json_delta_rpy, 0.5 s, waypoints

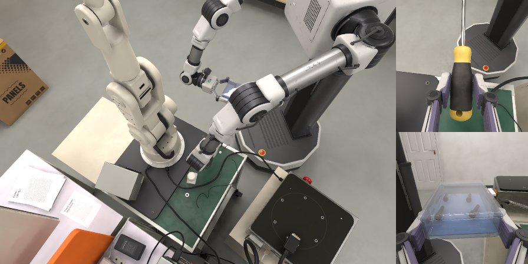R 391 47 162, -77 64 -1, 64 77 0, 87. L 509 233 124, -49 -57 -66, -76 64 0, 32. Camera 645 680 1174, -5 -43 -90, -97 23 -5

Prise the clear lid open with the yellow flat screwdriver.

{"right": {"position": {"x": -0.4, "y": -1.8, "z": 0.9}, "rotation": {"roll": 0.1, "pitch": 0.0, "yaw": 0.0}, "grip": 0.73}, "left": {"position": {"x": -0.6, "y": -0.3, "z": 0.8}, "grip": 0.00}}
